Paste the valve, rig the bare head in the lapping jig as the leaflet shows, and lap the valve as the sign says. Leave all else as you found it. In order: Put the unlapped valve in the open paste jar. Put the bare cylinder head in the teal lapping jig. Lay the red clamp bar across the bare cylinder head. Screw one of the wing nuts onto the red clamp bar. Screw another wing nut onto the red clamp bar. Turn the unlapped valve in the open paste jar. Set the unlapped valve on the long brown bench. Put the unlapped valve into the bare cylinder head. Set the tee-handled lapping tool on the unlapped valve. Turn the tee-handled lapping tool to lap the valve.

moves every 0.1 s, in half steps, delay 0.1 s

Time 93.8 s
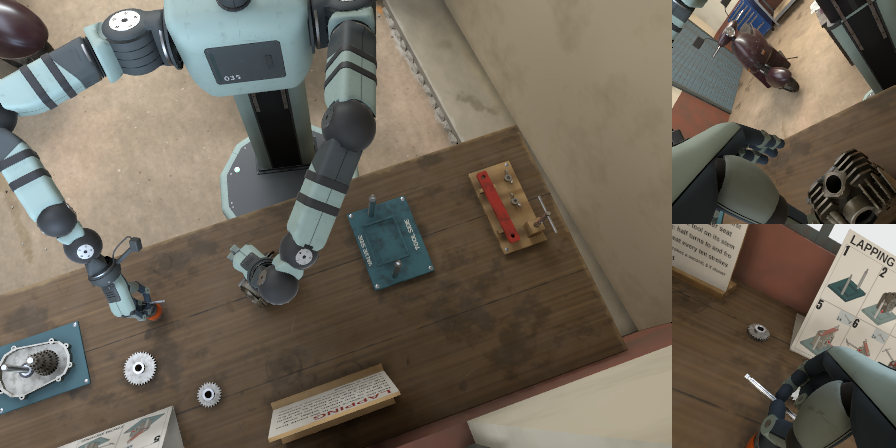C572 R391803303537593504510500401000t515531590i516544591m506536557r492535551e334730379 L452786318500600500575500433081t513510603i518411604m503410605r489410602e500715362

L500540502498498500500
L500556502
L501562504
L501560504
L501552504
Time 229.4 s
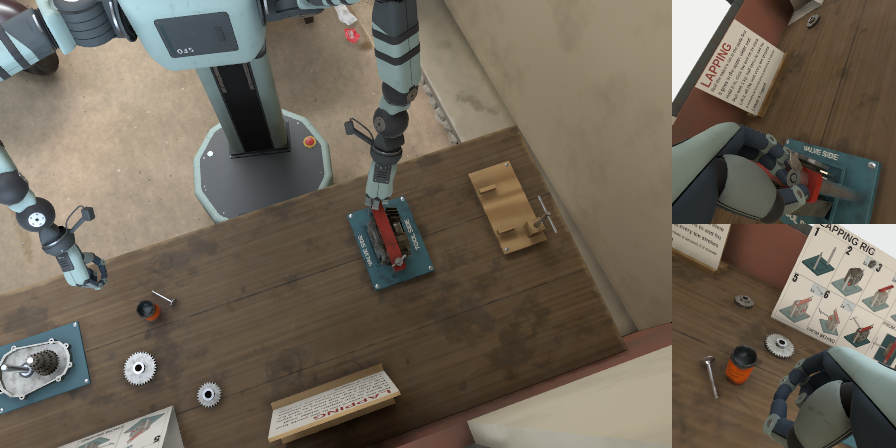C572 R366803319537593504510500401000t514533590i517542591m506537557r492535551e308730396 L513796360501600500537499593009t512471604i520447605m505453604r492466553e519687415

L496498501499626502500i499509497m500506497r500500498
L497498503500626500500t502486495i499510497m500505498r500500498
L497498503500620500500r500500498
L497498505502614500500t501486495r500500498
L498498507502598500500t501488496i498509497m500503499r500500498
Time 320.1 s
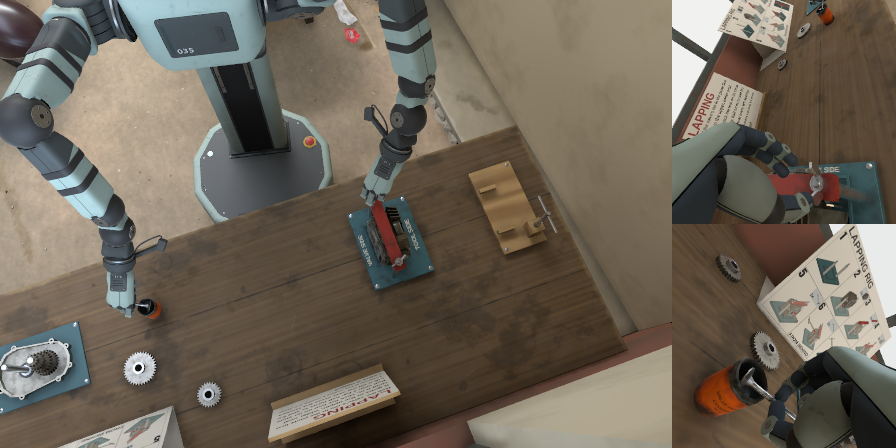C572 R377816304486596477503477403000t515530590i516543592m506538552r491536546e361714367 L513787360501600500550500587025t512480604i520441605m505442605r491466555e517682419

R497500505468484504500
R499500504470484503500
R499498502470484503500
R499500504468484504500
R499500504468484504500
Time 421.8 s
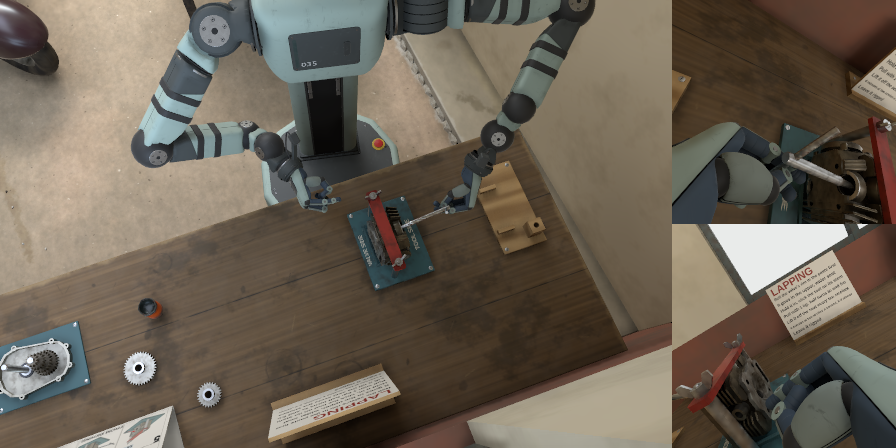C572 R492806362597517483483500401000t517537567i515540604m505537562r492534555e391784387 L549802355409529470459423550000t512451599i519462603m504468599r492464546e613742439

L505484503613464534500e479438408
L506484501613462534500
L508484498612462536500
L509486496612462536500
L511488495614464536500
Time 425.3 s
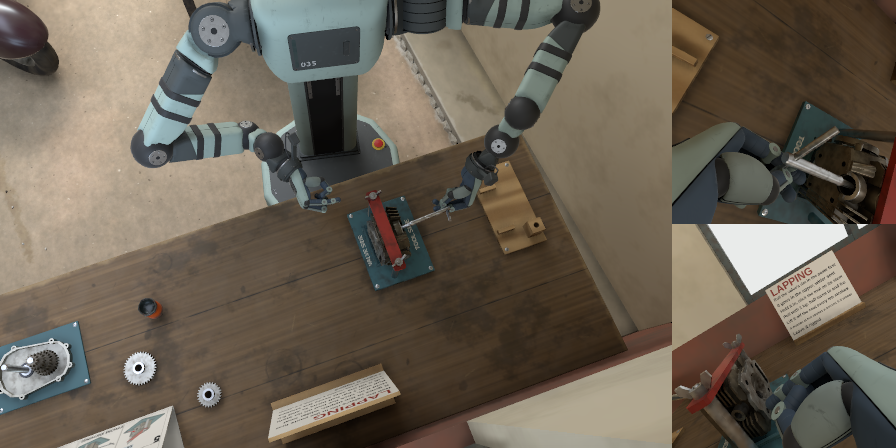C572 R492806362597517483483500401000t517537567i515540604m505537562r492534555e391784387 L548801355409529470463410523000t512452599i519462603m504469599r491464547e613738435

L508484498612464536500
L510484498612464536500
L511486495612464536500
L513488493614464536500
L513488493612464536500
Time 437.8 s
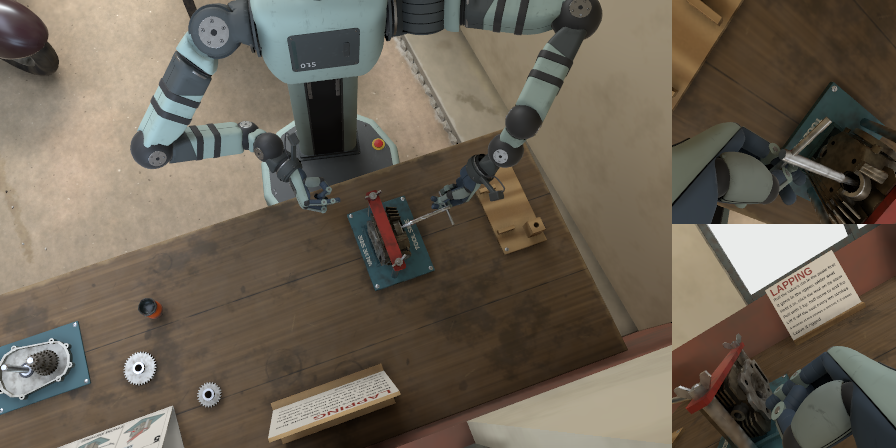C572 R492806362597517484483500401000t517537567i515540604m505537562r492534555e391784387 L548802356409529470464409520000t512451598i519463603m504471597r491464547e612737433

L518516498392534463500
L520514491394532464500
L520510489396528464500
L521506486399528465500
L521500485399528465500
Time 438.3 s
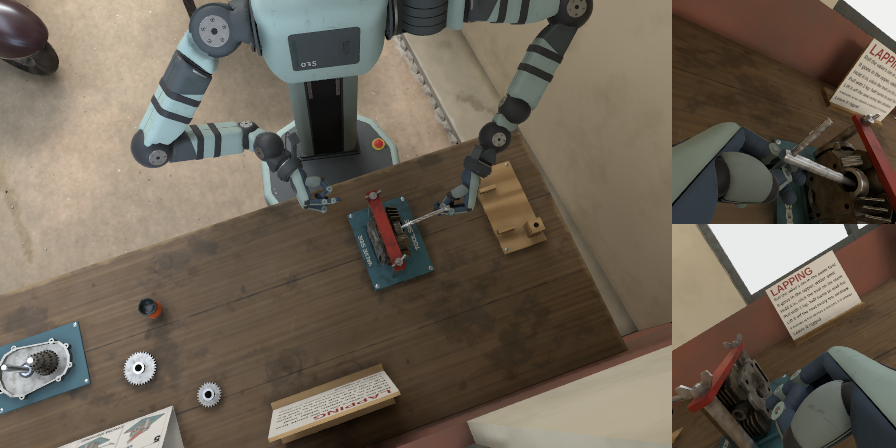C572 R492806362597517483483500401000t517537567i515540604m505537562r492534555e391784387 L549805354409529470461467586000t512450598i519463603m504471597r491464547e613747443

L519494485394530464500m499506495
L514490488402528469500
L505492495437518480500
L498496499m499507495
L492498500
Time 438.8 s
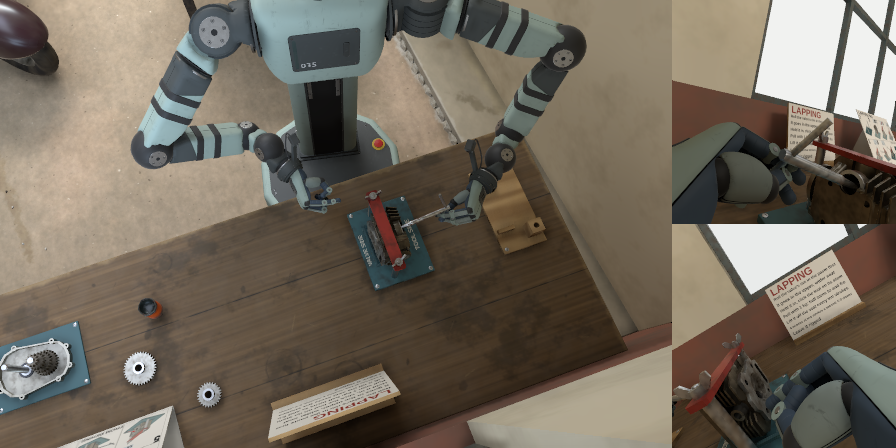C572 R493806362597517484483500401000t517537567i515540604m505537562r492534555e391784387 L550804350410530469483540590000t512450598i519463603m504471597r491464547e610753424

L489500499
L489500499m499507494
hold
hold
Li495515491
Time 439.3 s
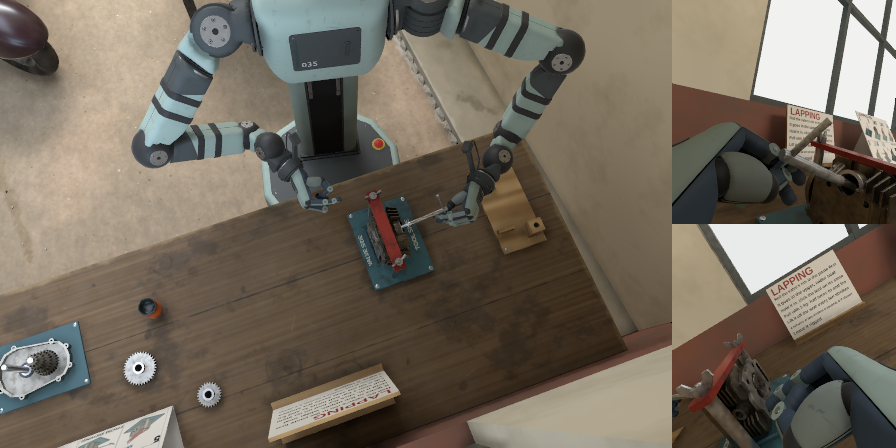C572 R493806362597517483483500401000t517537567i515540604m505537562r492534555e391784387 L549805350410529469482541590000t512450598i518463603m504472597r491464547e609754422

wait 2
L503496503
L510494506
L514492507e504502517
L512492507500500502500
L511492510527490510500i495516490m499506495
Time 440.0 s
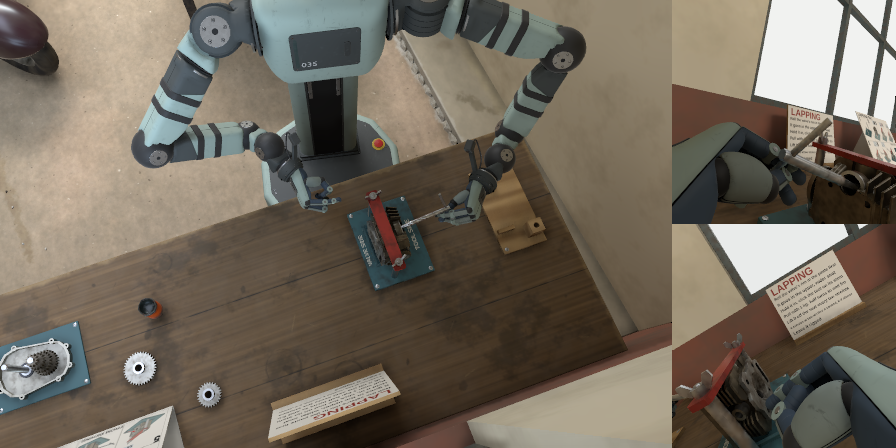C572 R492806362597517483483500401000t517537567i515540604m505537562r492534555e391784387 L550804350410529469482540590000t512450598i519463603m504472597r491464547e610754425

L508492515565478523500
L504490517590468531500t505479484
L502490518597468534500
L502490516597468534500
L503488512599468533500t505479485
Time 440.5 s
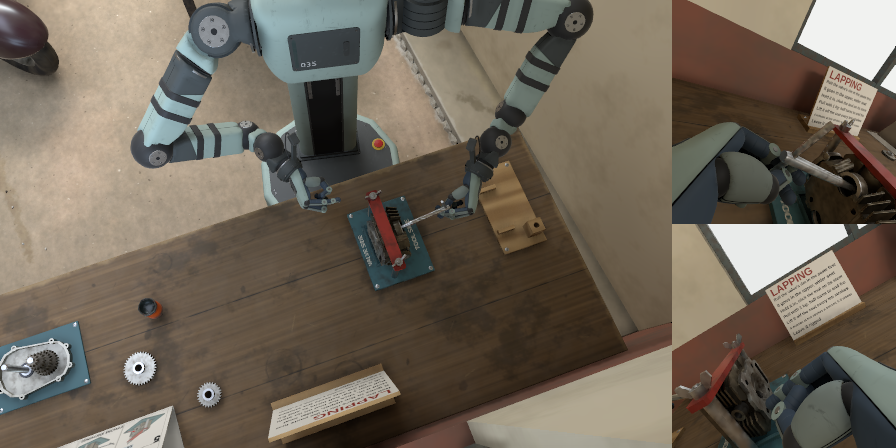C572 R492806363597517483483500401000t517537567i515540604m505537562r492534555e391784387 L549803353409529470462474589000t512451598i518463603m504472597r491463547e613746443

L504486507601466533500
L503486505605464534500i495517490
L505486505610464535500e484436419
L507484502613464534500e476436409
L508486500614462536500
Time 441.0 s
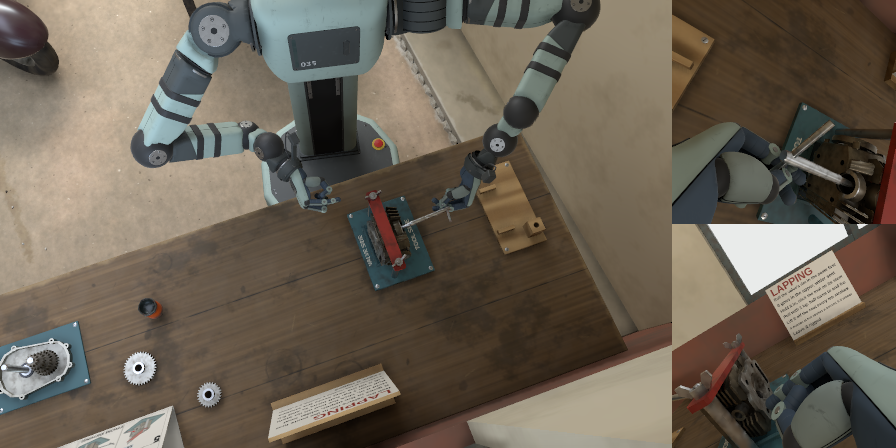C572 R492806362597517483483500401000t517537567i515540604m505537562r492534555e391784387 L548801355409529470463411528000t512451599i519463603m504472597r491464547e612737433

L510486498614462536500
L512486497614462536500i494518488m499505496
L513488495614464536500
L515490492612464536500
L515490492612462536500
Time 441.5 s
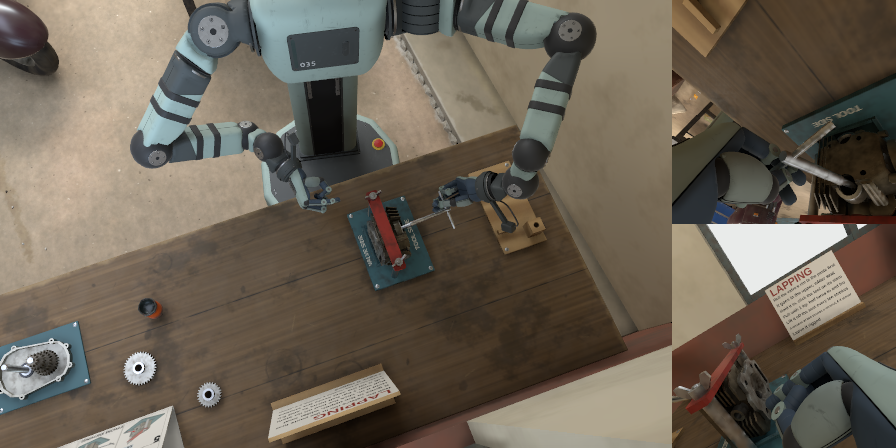C572 R492806362597517483483500401000t517537567i515540604m505537562r492534555e391784387 L547798354409529470499428431000t512451599i518464603m504472597r491463547e603729410

L514490497598466531500i495516490
L510492508525492508500
L507494521444518483500
L505500530399532467500
L509506529390534463500
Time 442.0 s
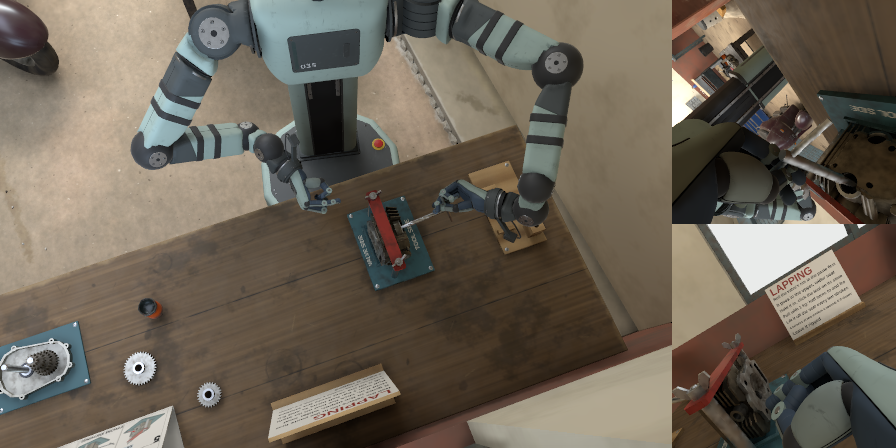C572 R492806362597517484483500401000t517537567i515540604m505537562r492534555e391784387 L547797353409529470513453413000t512451598i519463603m504471597r491464547e602731408

L512512522388536462500
L515516517390536461500e540510587
L518518514390534461500t506475480i495516490
L519520510388534462500
L518520506388534462500t506476480
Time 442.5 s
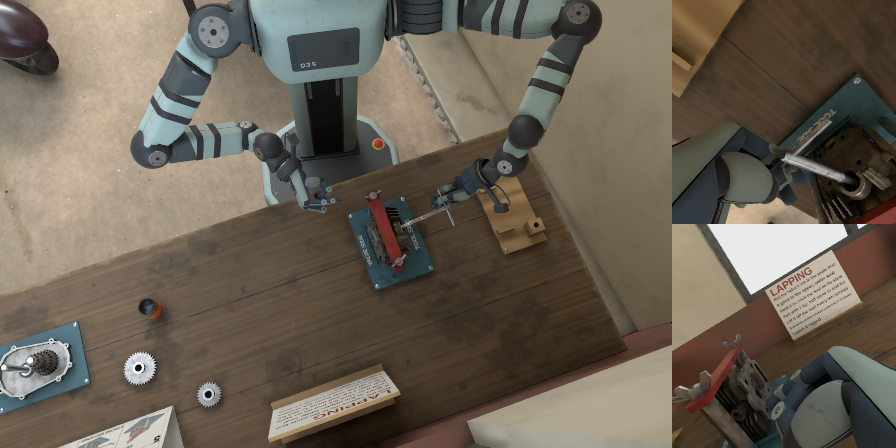C572 R492806362597517484483500401000t517537567i515540604m505537562r492534555e391784387 L547800356409529470475405484000t513450598i519463603m504471597r491464547e609732425

L518516500390534461500
L521514495394532462500t506477481m499506495
L520512491399530465500
L522508488401528467500
L521504486404526468500
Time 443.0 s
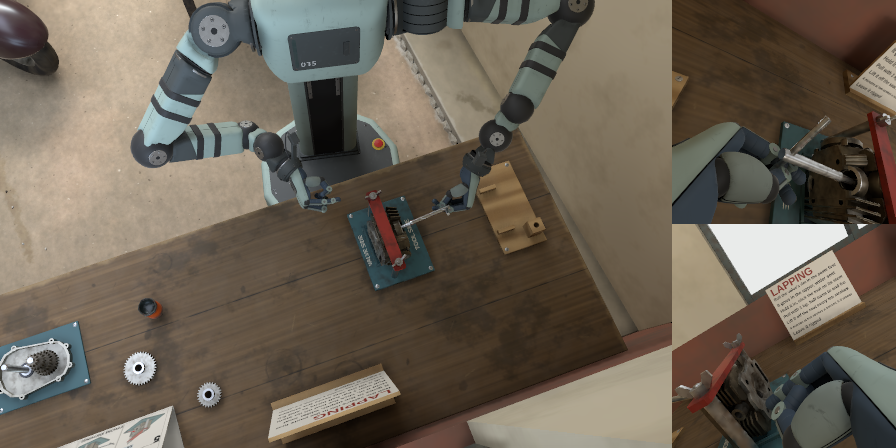C572 R492806363597517483483500401000t517537567i515540604m505537562r492534555e391784387 L549804355409529471459446574000t513449598i519463603m504471597r491464547e613746443

L521500485402526469500
L519492485395530466500
L515488492420522475500
L511488503494498499500e503502514
L508488515561476522500
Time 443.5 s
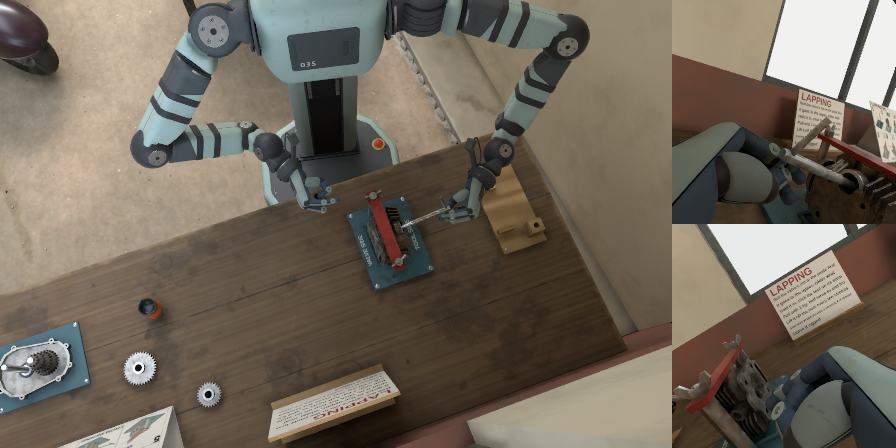C572 R492806362597517483483500401000t517537567i515540604m505537562r492534555e391784387 L550804351409530470478528594000t513450598i519463603m504472597r491464547e611751427

L505486519591468533500
L504488517595466534500m499505496
L503488512597466534500
L504486509599466533500
L506486507603466534500
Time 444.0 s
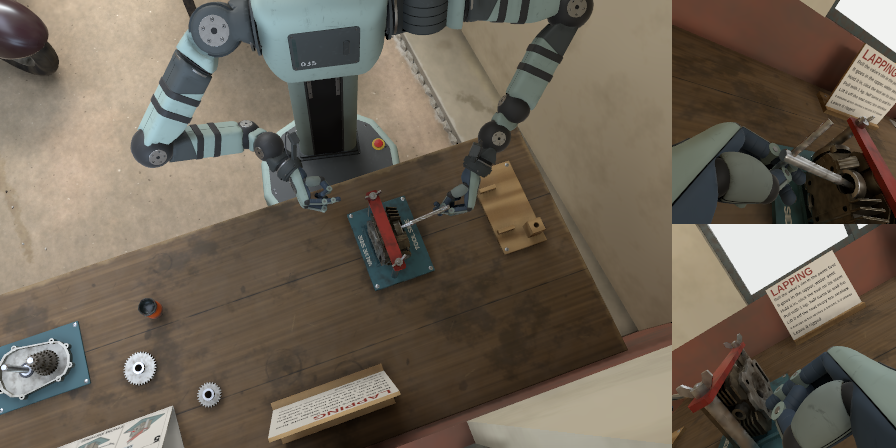C572 R492806363597517483483500401000t517537567i515540604m505537562r492534555e392784387 L549803354409529470459455579000t513450598i519463603m504472597r491463547e613746443

L505486505608464535500
L507484502611462534500
L508484500614462536500
L512486497612462536500e466462412
L512486497612462536500
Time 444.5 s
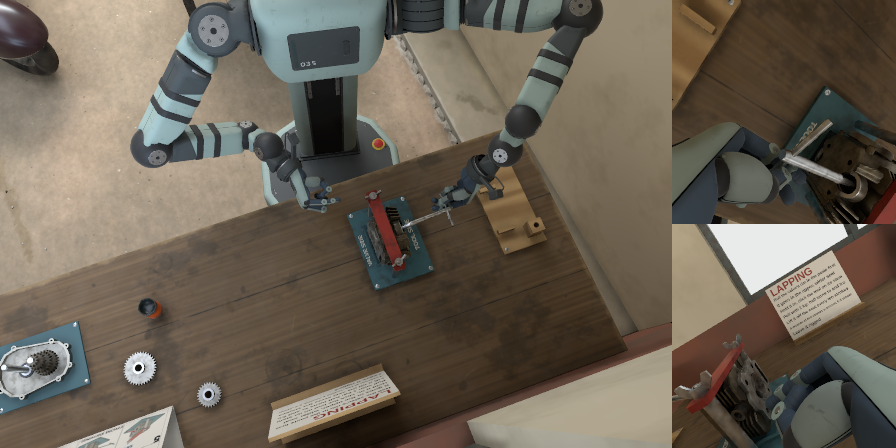C572 R492806362597517483483500401000t517537567i515540604m505537562r492534555e392784387 L547800355409529471471404494000t513450598i519463603m504472597r491463547e609731425

L513488495614462536500
L515490494614462536500
L515492494612462536500
L515492494612462536500
L514494497585472528500
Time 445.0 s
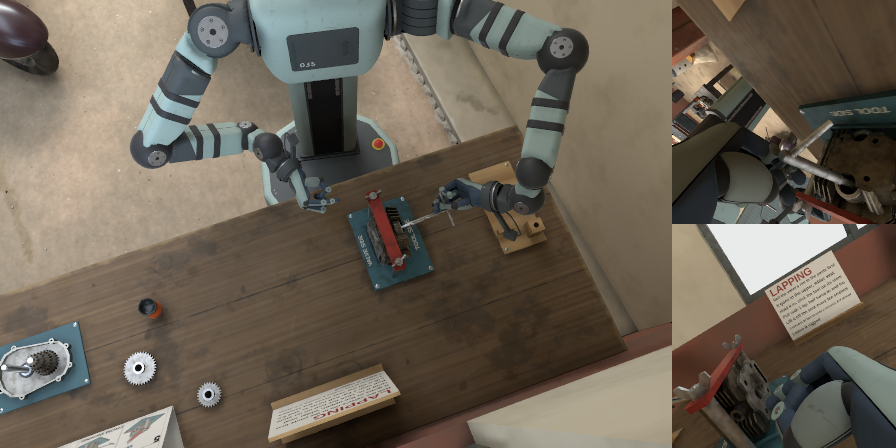C572 R492806362597517483483500401000t517537567i515540604m505537562r492534555e391784387 L547797352409529470517462409000t513450598i519463603m504472597r491463547e598735401

L513496503543486516500
hold
hold
L513498509495500497500
L510498514457512484500m499506496
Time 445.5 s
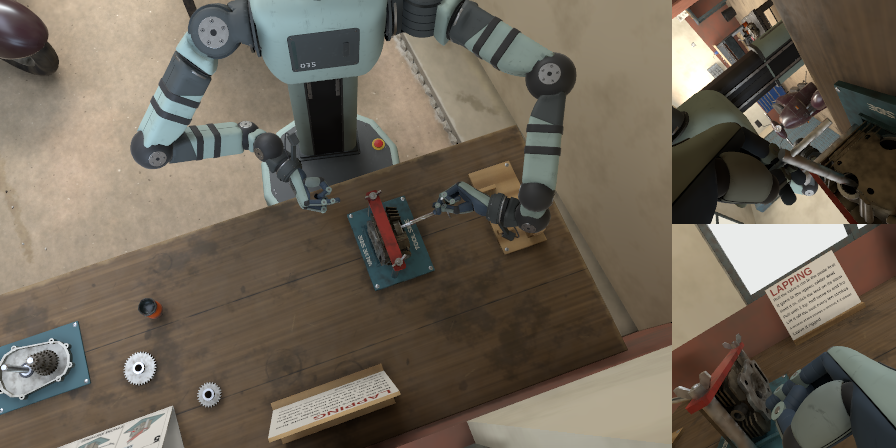C572 R492806362597517483483500401000t517537567i515540604m505537562r492534555e391784387 L547796352409529470528491404000t513449598i519463603m504471597r491463547e596739399

L506498523417526471500
L507502527394534464500
L509508527390536461500
L512514524390534461500m499506495
L515516519390534461500e540508589
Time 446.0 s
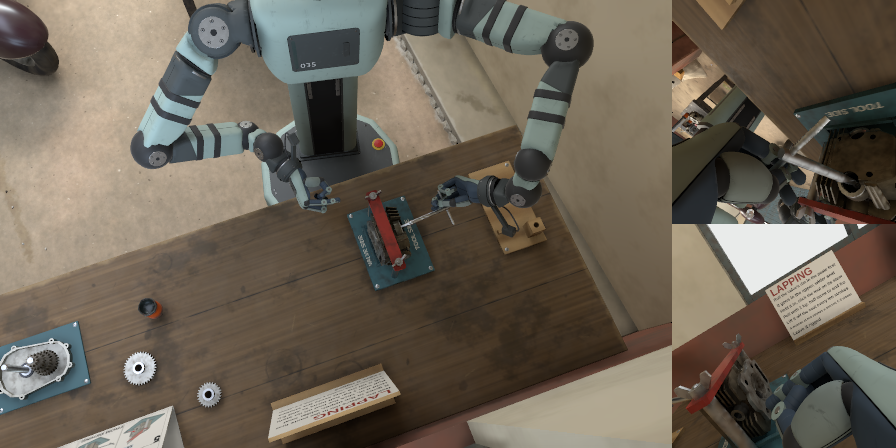C572 R492806362597516484483500401000t517537567i515540604m505537562r492534555e391784387 L546797355409529470500428430000t513449598i519463603m504472598r491464547e603729411

L516518515388536462500e539532591
L519520510388536462500e536550594
L519520503388534462500e527562592
L520518499390532461500e520570590
L519514495394532462500m499505496
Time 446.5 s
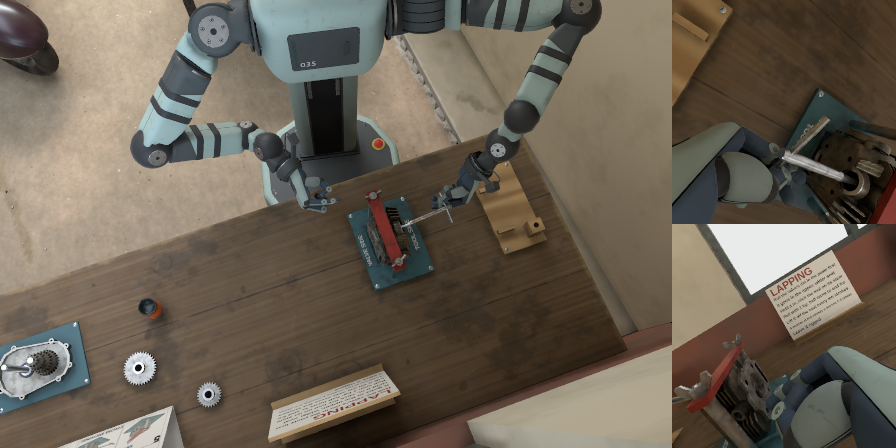C572 R492806362597517484483500401000t517537567i515540604m505537562r492534555e391784387 L548802356409529470461415536000t513449598i519463603m504472597r491464547e613741438

L520512491399530465500
L522508488401528467500t506478482
L521504486404526468500
L521500486402526469500
L519492485395530466500
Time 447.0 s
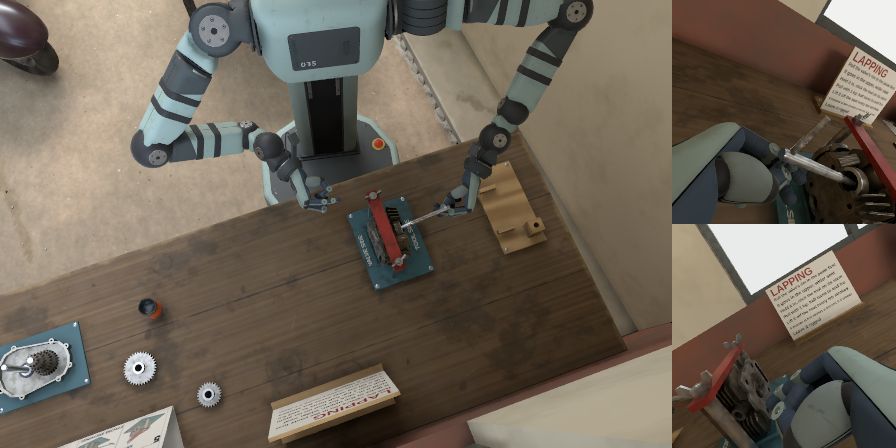C572 R492806362597517483483500401000t517537567i515540604m505537562r492534555e391784387 L549805353409530471464478591000t513449598i519463603m504472597r491464547e613747440

L517488492420522475500
L511486503494498499500e504502516
L508486515562476524500
L505486519591468533500
L504490517595468534500t506477481
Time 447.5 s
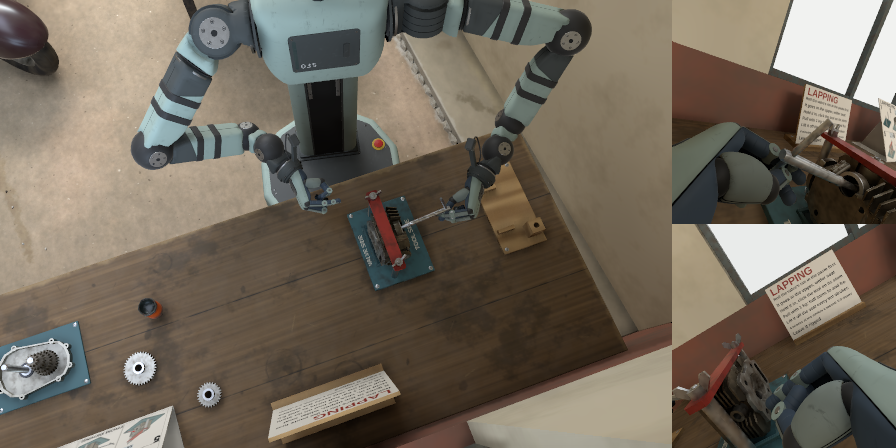C572 R492806362597517484483500401000t517537567i515540604m505537562r492534555e391784387 L550804352409530470471508595000t513450598i519463603m504472597r491463547e612748434

L503488512599468533500
L504488509601466533500
L504486507603464534500
L505486505608462535500
L507486502611462534500e478430413
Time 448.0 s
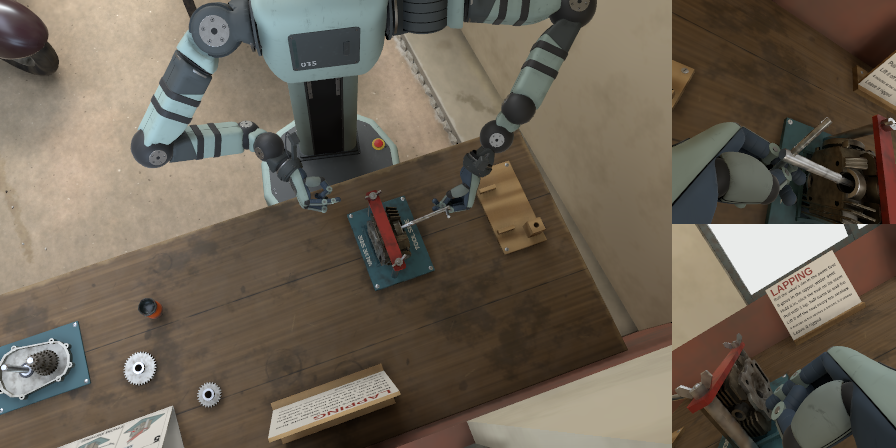C572 R492806362597517483483500401000t517537567i515540604m505537562r492534555e391784387 L548802355409529470459426553000t513449598i519463603m504472597r491463546e613741439

L508486500611462534500e469442409
L510486498612462536500e463458410
L511486495612462536500e462476413
L513490495614462536500e460502411
L513492493614462536500
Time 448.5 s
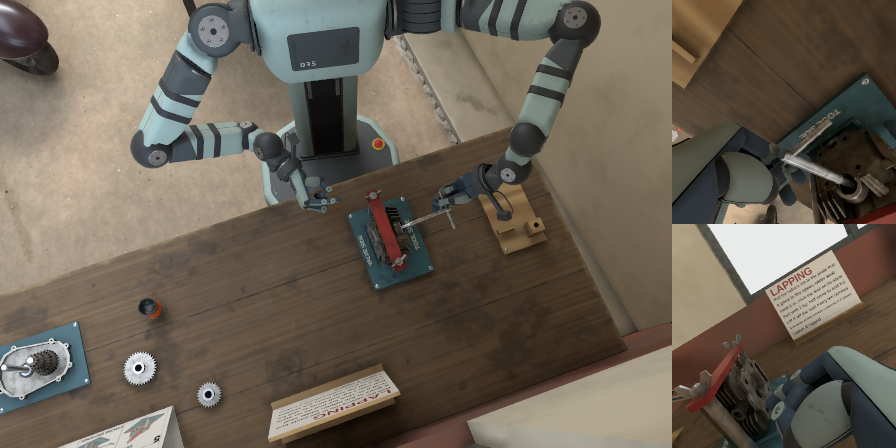C572 R492806362597517483483500401000t517537567i515540604m505537562r492534555e391784387 L547799355409529470487412455000t513449597i519463603m504472597r491463547e605728417

L515494492612462536500
L513494493612462536500
L511494503558480519500
L506496517473508492500
L504500526413526472500
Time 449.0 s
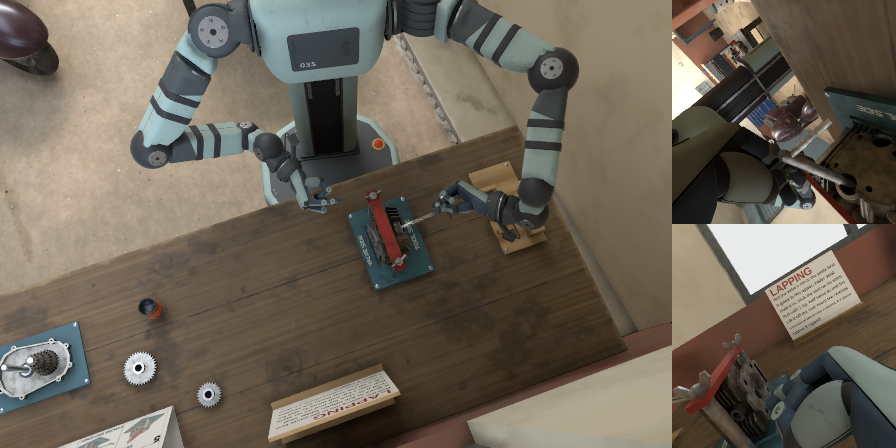C572 R492807362597517483483501401000t517537567i515540604m505537562r492534555e392784387 L547797352409529471523476406000t513449597i519463603m504472597r491463547e599734402

L507506529392532465500
L510510524390534461500
L513516519390536461500
L516518515390536461500
L517520512388534462500
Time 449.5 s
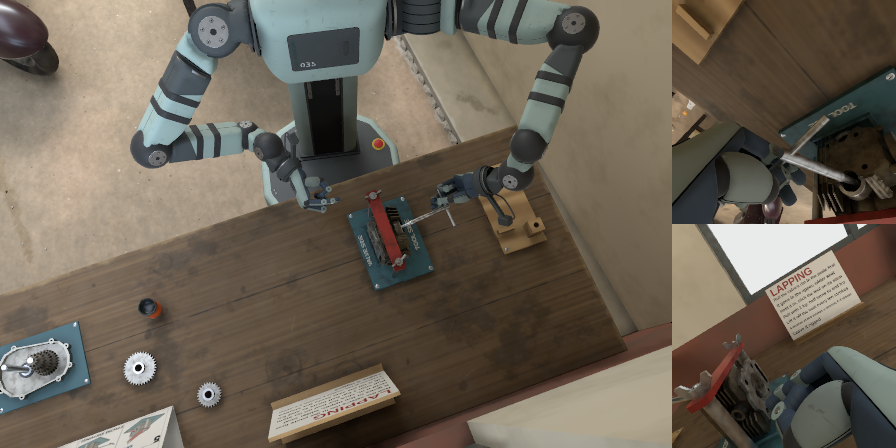C572 R492806362597517484483500401000t517537567i515540604m505537562r492534555e391784387 L546799356409529470482408466000t513449597i519463603m504472597r491464547e608729423

L518518508388534462500
L521518501388534462500
L522516497392532463500t506478482
L521514493396530464500
L522510490401528467500
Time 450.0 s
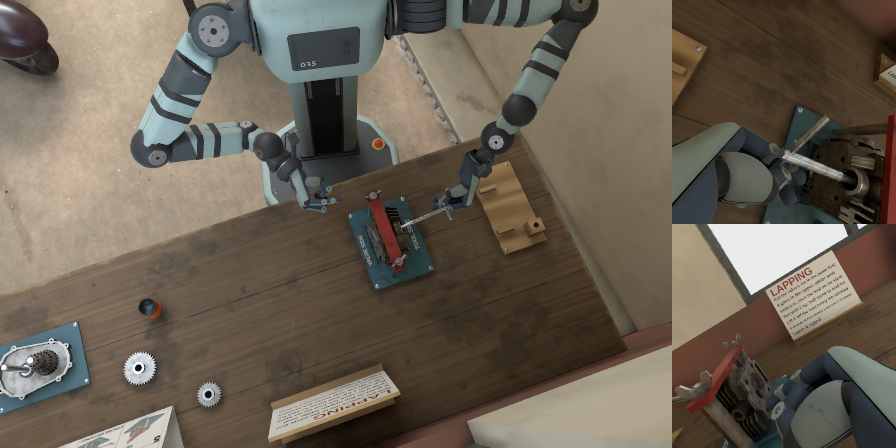C572 R492806362597517483483500401000t517537567i515540604m505537562r492534555e391784387 L548803356409529471459427555000t513449597i519463603m504472597r491464547e613742440

L521506486404526468500e496518484
L523502486404526468500e493516448
L521494485397528466500e486528419
L519488487395530466500
L515488494424520477500
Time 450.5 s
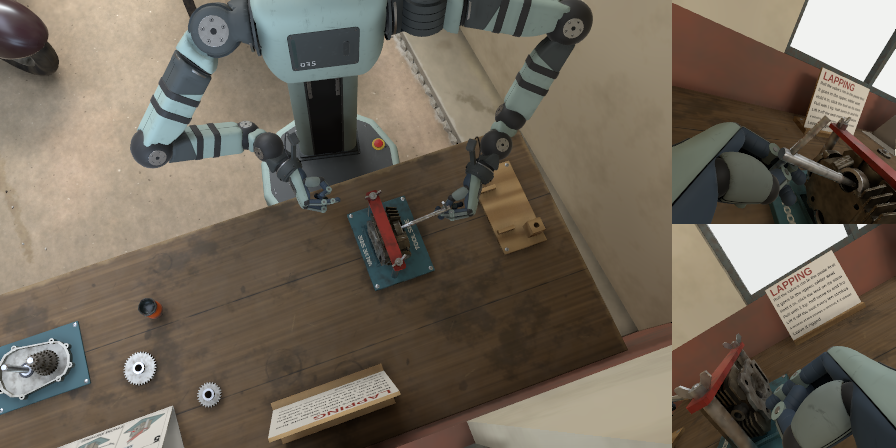C572 R492806362597517483483500401000t517537567i515540604m505537562r492534555e391784387 L550805352409530470471507595000t513449597i519463603m504472597r491464547e612748432

L513492501465508492500
hold
hold
L511492510538484513500
L508492515577472528500
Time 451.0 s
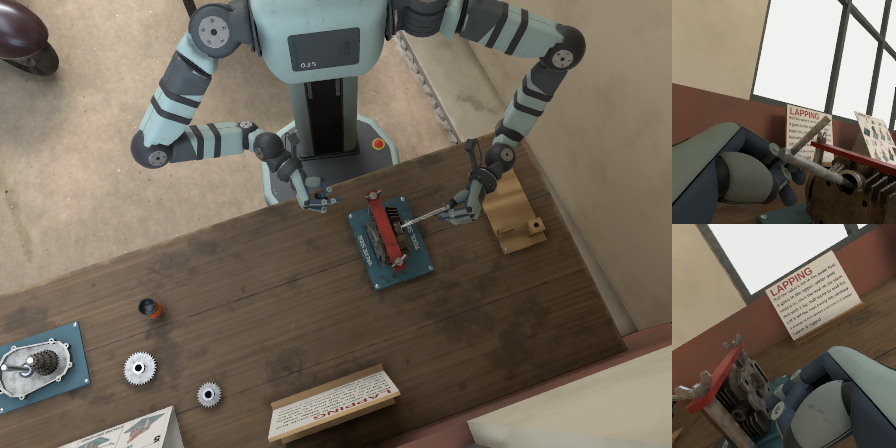C572 R492806362597517483483500401000t517537567i515540604m505537562r492534555e391784387 L550804351409530470483540590000t513449597i519463603m504472597r491464546e610753424

L505490519595468534500
L504490517595468534500
L503490514594468532500
L504488509596468532500
L504488507601466533500
